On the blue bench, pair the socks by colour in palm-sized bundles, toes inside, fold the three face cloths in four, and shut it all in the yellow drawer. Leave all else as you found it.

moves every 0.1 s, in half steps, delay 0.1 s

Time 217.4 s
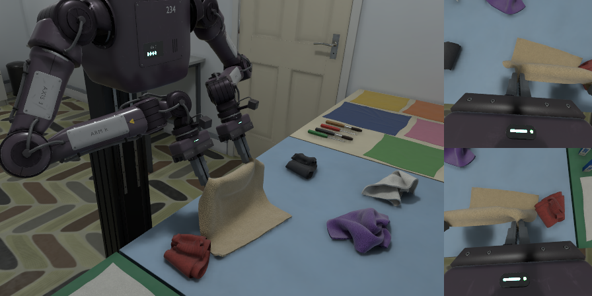C525 R491623456537588471439500421004e399583417 L520623488537588471439500421004e515581592

hold
Le473508506
hold
Le475512502
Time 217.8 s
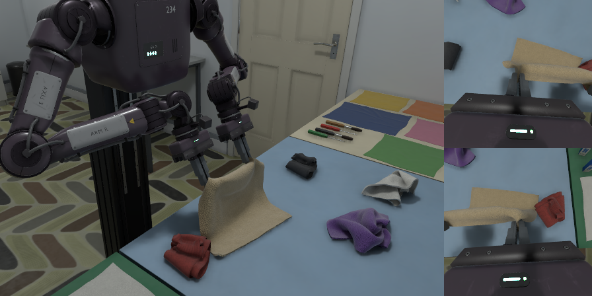C525 R491623456537588471439500421004e399583417 L520623488537588471439500421004e511582593

L499500498500500500500
R498504494505506504500 L503504486503506505500
R500514486511514509500 L510514472510514510500
R499522481513520513500 L512522468513516513500
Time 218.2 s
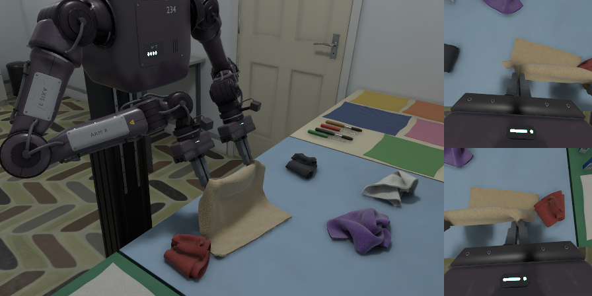C525 R491624455534590473437500423004e398584419 L521624486533590472436500423004e502586592

R501524477512520514500 L516524467515518511500
R506528477512520514500 L519528468513518513500
R510530479512520514500 L520530469515518514500
R514532478516512516500 L520532472517512515500
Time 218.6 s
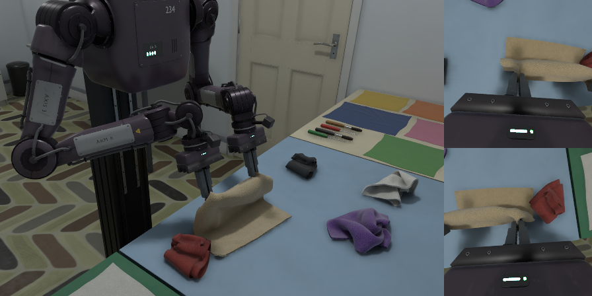C525 R492630450520596478426501433004e396593436 L525631478520596478426500432004e480598573

R517536476520504518500 L521536474521504517500
R517540476522502519500 L522540475522502519500
R519542475522502519500 L520540476522502519500
R517538479518500516500 L516536482520500515500e523496427
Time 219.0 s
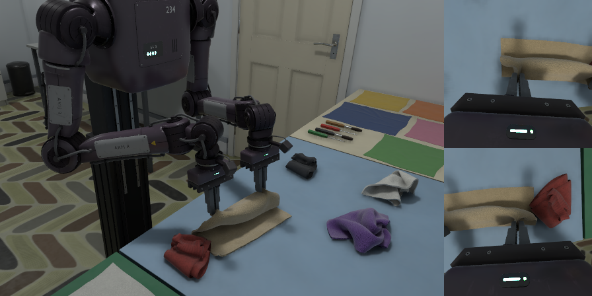C525 R496639444506600494423500436004e403600455 L530639472505600493423500436004e479601553

R513532484513500513500 L511532485515500511500
R497498502500500500500 L497498502500500500500
hold
hold
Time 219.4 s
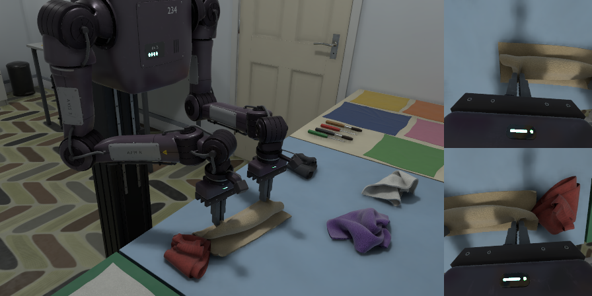C525 R498643443500600500424500435004e411601461 L532643470500600500424500436004e482600544

hold
hold
hold
hold
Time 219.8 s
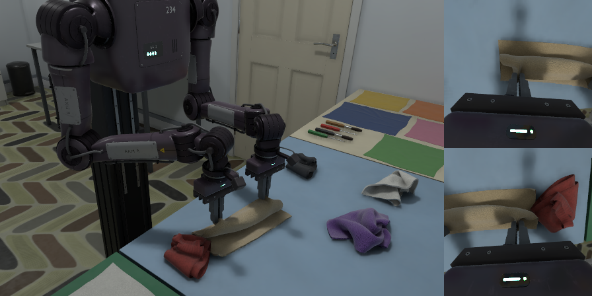C525 R498642443501600500424500435004e410601461 L531643471500600500424500435004e481600544

hold
R501488502493498493500 L499488506494498492500
R507478503487496485500 L503476508487496485500
R507470503486496483500 L502470511486494483500
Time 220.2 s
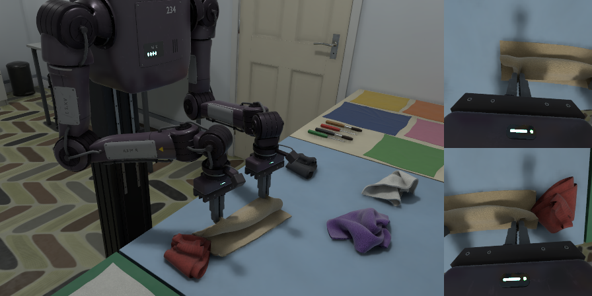C525 R498641443505600496425501434004e409601459 L531641471505600497425501434004e481600546

R507468503486494483500 L501468512486494483500
R508466502486494483500 L501466512486494483500
R508462502486494483500 L499462513486494483500
R507458503484492484500 L498458511484492484500
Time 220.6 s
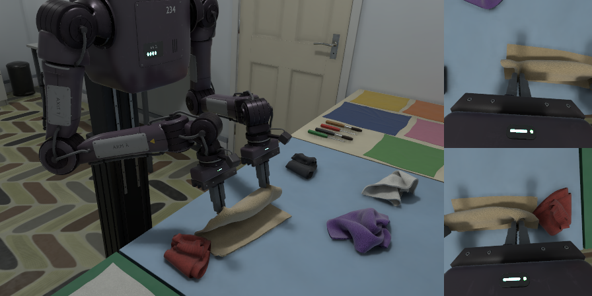C525 R500634443518597486428503431004e403599452 L532634473518597486428504431004e482601558

R505456504483490485500 L497456514483490485500
R508452504483490485500 L494452516483488485500
R506448505483488485500 L492448517483488485500
R506444505483488485500 L492444520483488485500
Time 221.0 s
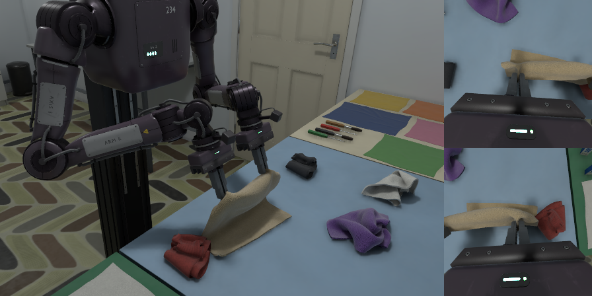C525 R502623444531592475433502425004e400595438 L531623476531592476434502425004e487599571

R503446505484490487500 L491446518484490487500
R502466503 L493466512490494492500
R498490501499498498500
R498498501500498500500
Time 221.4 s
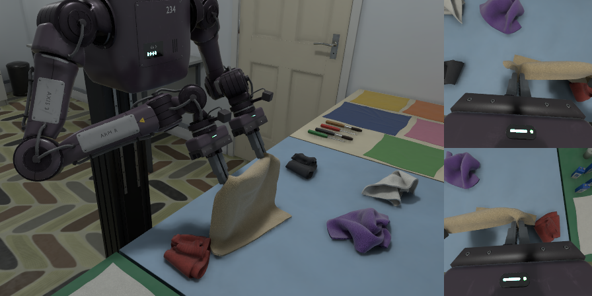C525 R503615445539587469438500422004e402590426 L529614479539586469438500421004e497593582

hold
R498500501
R498498501 L499498503
R498490501e498490501 L499490503e503490498
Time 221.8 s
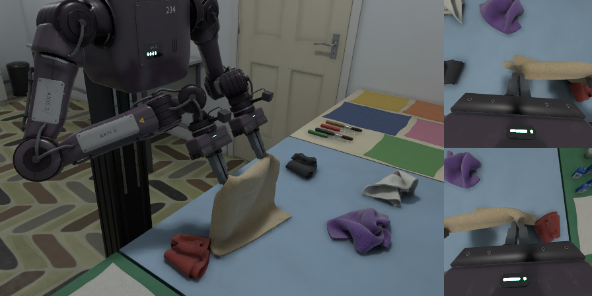C525 R503615445539587469438500421004e402590426 L529615479539587469438500421004e497593582

R498476501e498476501 L498476501e503476498
R498462501e498464501 L498462501e502464496
R498452501e499460503 L498452501e498462494
R497446502e502460503 L498446501e494462492
